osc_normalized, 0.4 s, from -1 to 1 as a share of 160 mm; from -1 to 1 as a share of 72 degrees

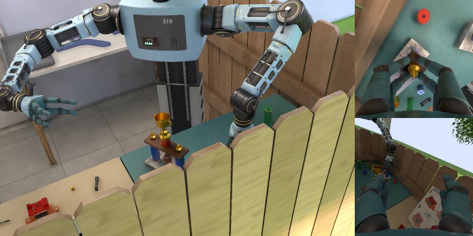R 542 -226 388, 16 98 -7, 93 -13 35, 112, tips 19 -66 131, 19 66 131, -19 66 131, -19 -66 131. L 396 337 156, 0 0 -100, -20 -98 0, 13, tips 19 14 131, 19 -15 131, -19 -15 131, -19 15 131. Base. Camera 1304 374 1035, -75 -22 -62, -22 97 -8

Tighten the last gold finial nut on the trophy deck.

[0.000, 0.000, 0.000, 0.000, 0.000, 0.000, -1.00, 0.000, 0.000, 0.000, 0.000, 0.000, 0.000, 0.000, 0.000, 0.000, 0.000, 0.000, 0.000, -0.001, 0.003, 0.001, -0.001, 0.001, 0.492, 0.77, 0.000, 0.000, 0.000, 0.000, 0.000, 0.000, 0.000, 0.000, 0.000, 0.000, 0.000, 0.000, 0.000, 0.000, 0.000]
